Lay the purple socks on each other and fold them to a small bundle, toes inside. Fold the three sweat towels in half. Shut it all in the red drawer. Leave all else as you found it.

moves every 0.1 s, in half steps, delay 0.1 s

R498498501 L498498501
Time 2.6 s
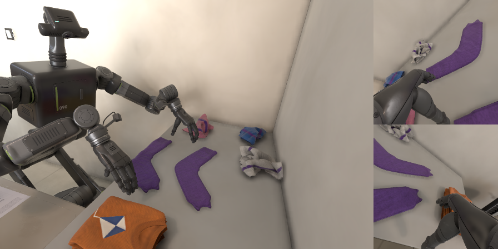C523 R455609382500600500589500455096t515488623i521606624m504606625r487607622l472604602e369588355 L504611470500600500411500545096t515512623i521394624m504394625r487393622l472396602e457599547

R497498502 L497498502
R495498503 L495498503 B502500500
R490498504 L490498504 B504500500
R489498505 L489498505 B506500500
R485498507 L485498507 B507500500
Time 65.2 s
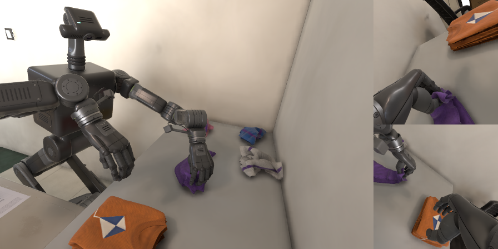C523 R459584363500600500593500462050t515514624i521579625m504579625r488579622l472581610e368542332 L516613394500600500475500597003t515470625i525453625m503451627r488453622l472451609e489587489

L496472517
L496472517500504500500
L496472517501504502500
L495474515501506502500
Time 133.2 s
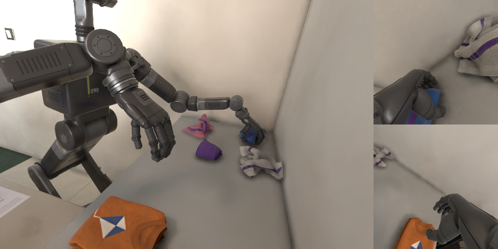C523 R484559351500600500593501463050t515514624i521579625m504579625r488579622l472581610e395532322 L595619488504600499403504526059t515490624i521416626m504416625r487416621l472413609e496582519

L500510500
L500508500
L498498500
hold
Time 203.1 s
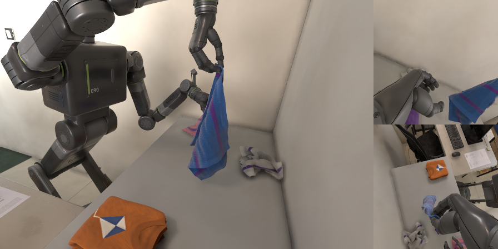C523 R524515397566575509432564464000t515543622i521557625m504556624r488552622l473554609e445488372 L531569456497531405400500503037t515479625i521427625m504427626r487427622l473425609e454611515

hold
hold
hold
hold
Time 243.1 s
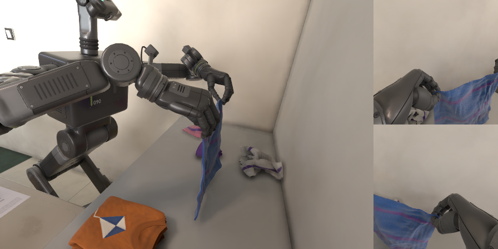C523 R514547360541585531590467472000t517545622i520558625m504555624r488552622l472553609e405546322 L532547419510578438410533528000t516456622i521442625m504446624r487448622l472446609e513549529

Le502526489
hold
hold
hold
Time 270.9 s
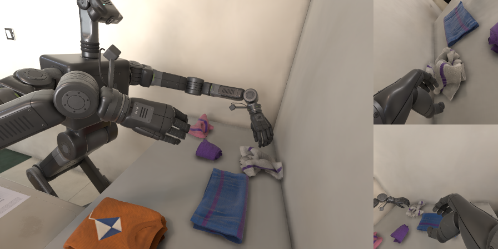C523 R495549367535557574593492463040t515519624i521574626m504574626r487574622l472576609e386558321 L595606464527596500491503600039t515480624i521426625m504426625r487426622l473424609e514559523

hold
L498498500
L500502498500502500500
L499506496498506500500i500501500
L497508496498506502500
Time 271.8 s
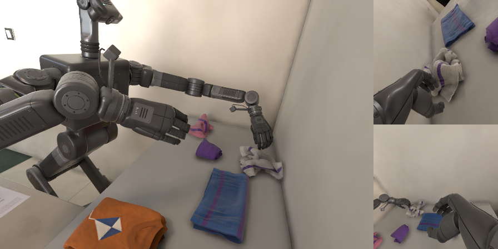C523 R495549367535557574593491463040t515519624i521574626m504574626r487574622l472576609e386558321 L595609463526597498496503600038t515480624i521427625m504427625r487426622l473424609e515560519

L499508496498508502500
L498510498500508502500t500499500m500501500r500501500l500501500
L498510498500506502500t500496500i500502500
L498508498500506502500t500499500i500501500
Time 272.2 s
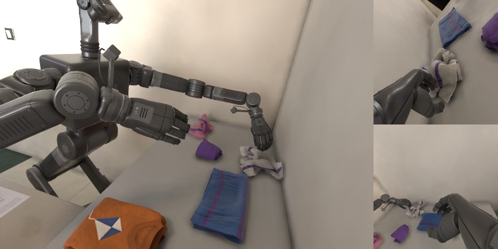C523 R495549367535557574593491463040t515519624i521574626m504574626r487574622l472576609e386558321 L595612462524597496501504600037t515479624i521428625m504427625r487427622l473425609e515561515

L500510498500506502500t500499500m500501500r500501500l500501500
L500508498500508502500
L500510500500508502500
L498508498500506502500
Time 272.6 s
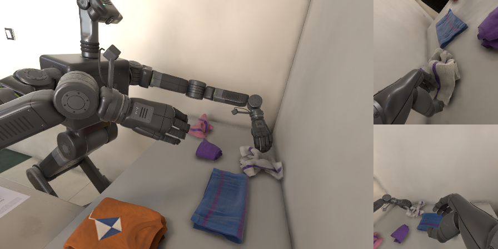C523 R495549367535557574593491463040t515519624i521574626m504574626r487574622l472576609e386558321 L595614462522597495506504600034t515478624i521429625m504428625r487428622l473426609e516561509

L498510498500504502500
L498510500
L498510500
R498498502 L498510500
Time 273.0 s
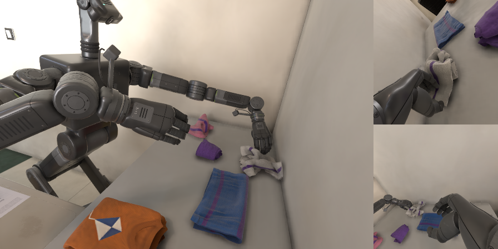C523 R495549367535557574593491463040t515519624i521574626m504574626r487574622l472576609e386558321 L595617461521598495508504600034t515478624i521429625m504429625r487428622l473426609e516561505

L498510500
L496510501
L496508501
L498508500
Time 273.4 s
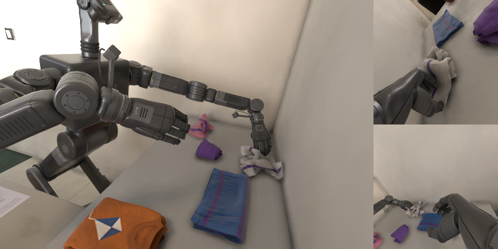C523 R495549367535557574593491463040t515519624i521574626m504574626r487574622l472576609e386558321 L595619461521598495508504600034t515478624i521429625m504429625r487428622l473426609e516562504

L498510500
L498508500
L498498500
hold
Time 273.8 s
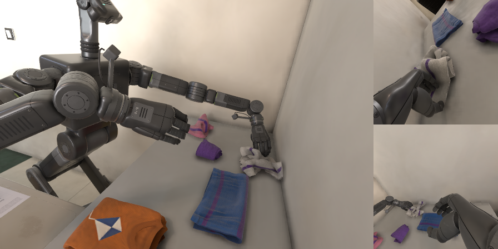C523 R495549367535557574593491463040t515519624i521574626m504574626r487574622l472576609e386558321 L595620461521598494508504600034t515478624i521429625m504429625r487428622l473426609e516561501

hold
hold
L496498503i500499500
hold
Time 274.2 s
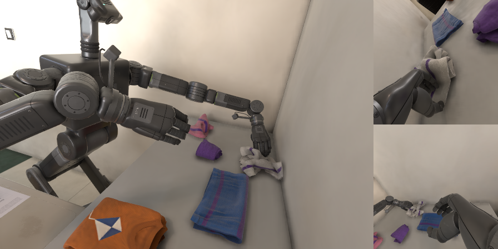C523 R495549367535557575593491463040t515519624i521574626m504574626r487574622l472576609e386558321 L595620461521598495508504600034t515478624i521429625m504429625r487428622l473426609e516561502

hold
L498500500
L498502500
Lt499501500
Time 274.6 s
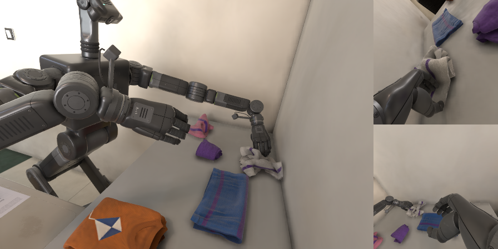C523 R495549367535557574593491463040t515519624i521574626m504574626r487574622l472576609e386558321 L595620461521598495508504600034t515477624i521429625m504429625r487428622l473426609e516561501

hold
L498502500
Lm500501500r500501500
L498502502t501496500i500501500r500505500l500505500
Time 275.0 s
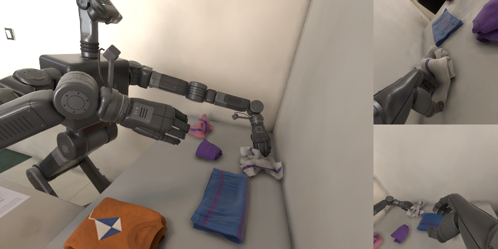C523 R495549367535557574593491463040t515519624i521574626m504574626r487574622l472576609e386558321 L595620461521598495508504600034t515478624i521429625m504429625r487428622l473426609e516561501

Lt501487498i500505499m500503499r500506500l500506500
L498504502t502479495i500510498m500505498
Lt502479493i500512497m500507498r500503500l500503500
Lt502485495i500510498m500506499r500503500l500503500
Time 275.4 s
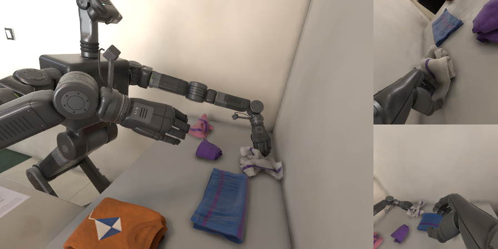C523 R495549367535557574593491463040t515519624i521574626m504574626r487574622l472576609e386558321 L595621461521598494508504600015t516464622i521435624m504433624r487434622l473431609e516561500

Lt501493498m500505500r500504500l500504500
Lt500501501i500502500m500502500l500504500
L499502504t499504503i500501501m500501501r500503500l500504500
Lt499506503i500500501r500503500l500503500
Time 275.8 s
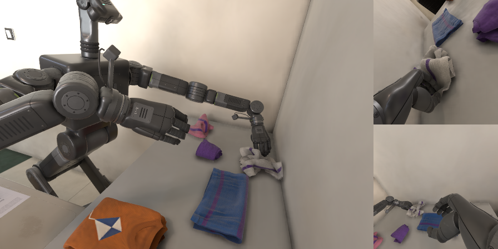C523 R495549367535557575593491463040t515519624i521574626m504574626r487574622l472576609e386558321 L595621461521598494508504600004t516458620i521439623m504437624r487438622l473436609e516561500

L499504504500500500500t499507503i500499501m500500501
Li500500501r500503500l500503500
Lt500504501i500500501
Lt500503501i500499501r500501500l500501500
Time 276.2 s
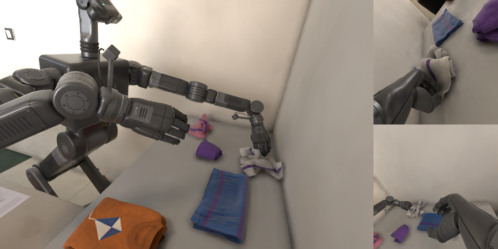C523 R495549367535557575593491463040t515519624i521574626m504574626r487574622l472576609e386558321 L595621461521598494508504600011t515464623i521439624m504437625r487441622l473439609e516561498

Lt500505501i500497501m500499500r500497500l500496500
Lt500506502i500495501m500497501r500493500l500493500
L499504504t500506501r500493500l500493500
Lt500506501i500494501
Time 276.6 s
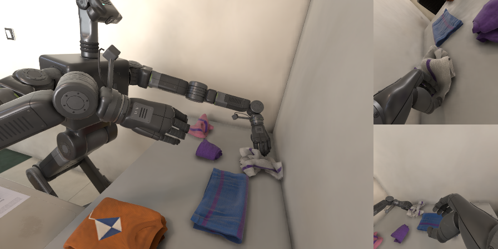C523 R495549367535557575593491463040t515519624i521574626m504574626r487574622l472576609e386558321 L595620461521598494508504600017t515468624i521438625m504435625r487436622l473434609e516561498

Lt500506501
Li501494501
Lt501502500i501496501m500501499r500501500
Lt501500500i501499501m500502500l500502500
Lt501497500i500499501r500503500l500503500
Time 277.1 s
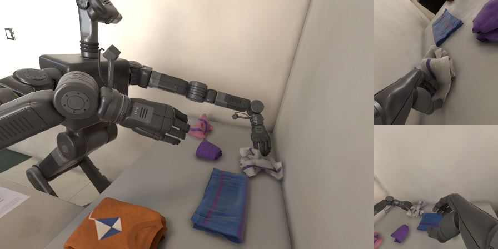C523 R495549367535557575593491463040t515519624i521574626m504574626r487574622l472576609e386558321 L595620461521598494508504600021t515472624i521435625m504435625r487435622l473432609e516561498

Lt501490498i500503499m500502499r500505500l500506500
Lt502482495i500507498m500504498r500505500
Lt502478492i500511496m501506497r500504500l500504500
hold
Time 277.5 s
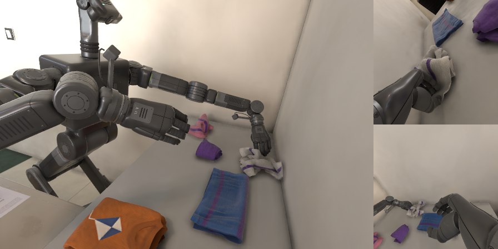C523 R495549367535557575593491463040t515519624i521574626m504574626r487574622l472576609e386558321 L595621461521598494508504600003t516458621i521440624m504439624r487440622l473438609e516561498

L497502505m500504499r500502500
Lt501490496i499507498l500501500
L497504505
L499504504t501489496i499508498m500504499r500501500l500501500
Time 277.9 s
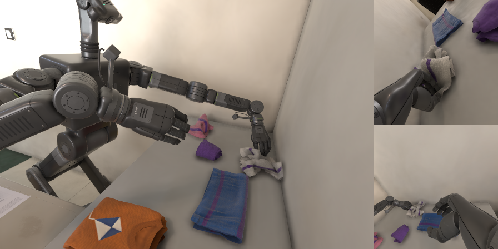C523 R495549367535557574593491463040t515519624i521574626m504574626r487574622l472576609e386558321 L595621461521598494508504600002t516457621i521440624m504440624r487442622l473440609e516561499

Ll500501500
Li500509498m501504499l500501500
L499506504t502488495m501505498r500501500l500502500
Li500509497
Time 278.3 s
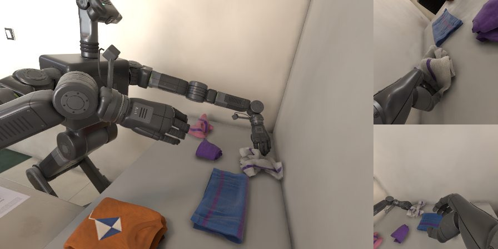C523 R495549367535557575593491463040t515519624i521574626m504574626r487574622l472576609e386558321 L595620461521598494508504600002t516457621i521441624m504440624r487443622l472441609e516560497

Lt501487495r500502500
L499504504
hold
Li500510497m500506498
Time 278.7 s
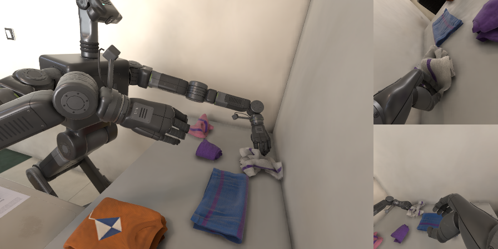C523 R495549367535557575593491463040t515519624i521574626m504574626r487574622l472576609e386558321 L595620461521598494508504600001t516457622i521440624m504440624r487444622l473442609e516560497

L497506505
Ll500501500
L497506505t501487494i499510497m500506498
Lt501486494
Lr500501500
Li500510497
Ll500501500
L498498502500500500500m500506498
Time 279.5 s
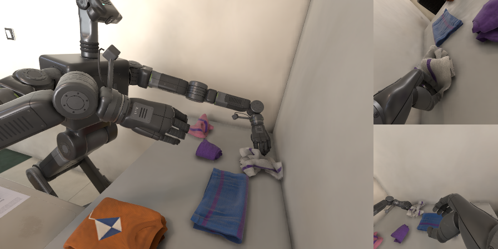C523 R495549367535557575593491463040t515519624i521574626m504574626r487574622l472576609e386558321 L595620461521598494508505600001t516457622i521441625m504441625r487445622l473443609e516560497

L499498504i499511496
L495496505t501485494
L493490507m501506498r500501500
L493482505
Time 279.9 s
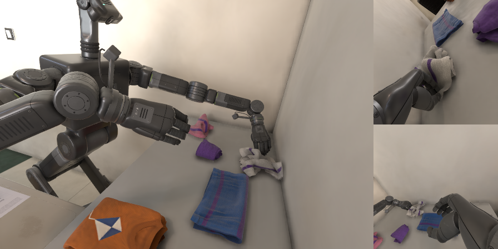C523 R495549367535557575593491463040t515519624i521574626m504574626r487574622l472576609e386558321 L595620462521598494508504600001t516457622i520441625m504441625r487446622l473444609e516562503

L494476503m501507497l500501500
L492476501
L492476503i500512496
L492476503500500500500
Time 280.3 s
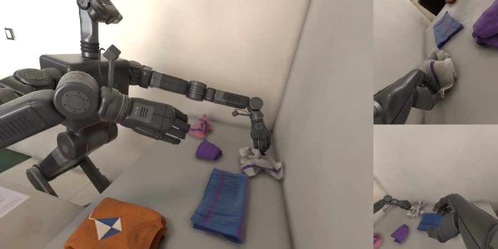C523 R495549367535557574593491463040t515519624i521574626m504574626r487574622l472576609e386558321 L594616462521598494508504600001t516457622i521441625m504441625r487446622l473445609e516562509

L492476503
L492478501t501484493
L494482503r500501500
L496486503
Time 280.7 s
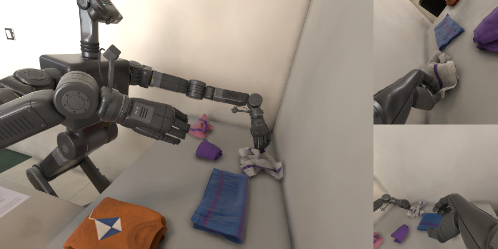C523 R495549367535557574593491463040t515519624i521574626m504574626r487574622l472576609e386558321 L593612463521598494508504600001t516457622i521441625m504441625r487446622l473445609e516561512

hold
L498494500
hold
hold
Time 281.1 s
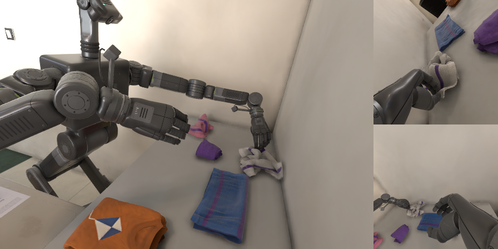C523 R495549367535557574593491463040t515519624i521574626m504574626r487574622l472576609e386558321 L593611463521598494508504600001t516457622i521441625m504441625r487447622l473445609e516560513

hold
L496490503500498500500
L492484503498498500500
L492478503496496501500
L490476502496496501500
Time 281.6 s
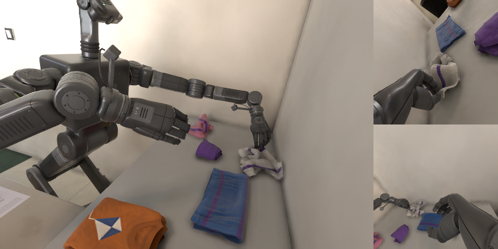C523 R495549367535557575593491463040t515519624i521574626m504574626r487574622l472576609e386558321 L592608463521598493507505600001t516457622i521441625m504441625r487447622l473445609e515560516

L490474504496496503500
L490474504496496503500
L492472503496494501500
L490470504496494501500
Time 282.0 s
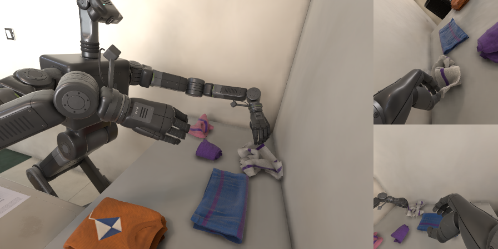C523 R495549367535557574593491463040t515519624i521574626m504574626r487574622l472576609e386558321 L591604463520598492503508600001t516457622i521441625m504441625r487447622l473445609e515560520

L490470504496494503500
L490468504494494503500
L488466502494494501500
L488464504494494501500e496486525
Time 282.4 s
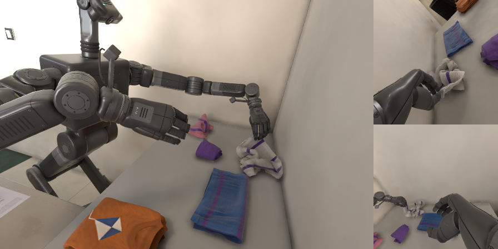C523 R495549367535557574593491463040t515519624i521574626m504574626r487574622l472576609e386558321 L589598464519598489499511599001t516457622i521441625m504441625r487447622l473445609e514559524

L488462504496494501500
L488460504494494503500
L487460504494494503500
L487460504494494503500
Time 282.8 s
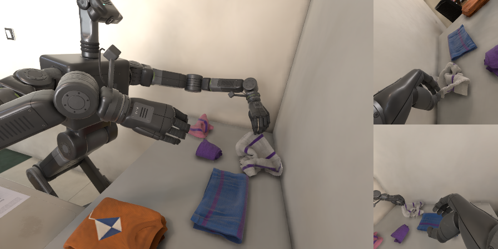C523 R495549367535557574593491463040t515519624i521574626m504574626r487574622l472576609e386558321 L587591464518597487495514599001t516457622i521441625m504441625r487447622l473445609e513556529

L487458504494494501500
L487456504494492501500
L487454506494492503500
L487452504494492503500
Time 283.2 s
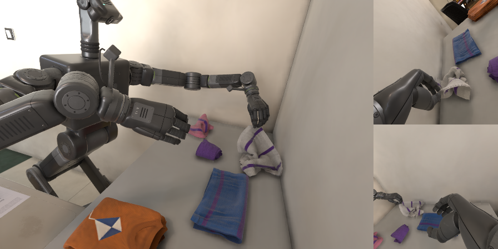C523 R495549367535557574593491463040t515519624i521574626m504574626r487574622l472576609e386558321 L585582465517597484490518598001t516457622i521441625m504441625r487447622l473445609e511554533

L487452504492492503500
L485452505492490501500
L485450507492490501500
L485448507490488502500
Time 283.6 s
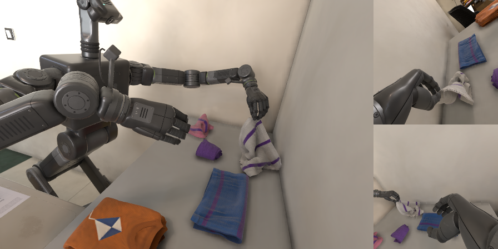C523 R495549367535557574593491463040t515519624i521574626m504574626r487574622l472576609e386558321 L583573466517597480483523596001t516457622i521441625m504441625r487447622l473445609e510552537

L485446505490488500500e488482526
L483444505490488500500
L481444507490488502500
L483444507488488502500
